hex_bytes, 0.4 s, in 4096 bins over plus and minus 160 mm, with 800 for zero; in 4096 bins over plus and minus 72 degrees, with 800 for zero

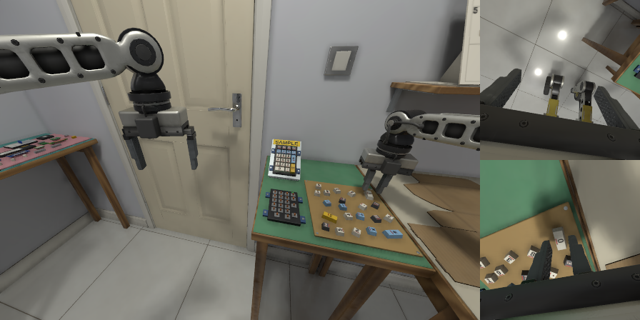R 418 320 401, 0 100 0, 93 0 -38, 26. L -165 183 316, 0 100 0, 100 0 0, 110. Base. Camera 355, 0 48 88, 100 0 0

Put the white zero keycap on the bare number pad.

7F37FA8C5800800800C39800800800800800800000800800800
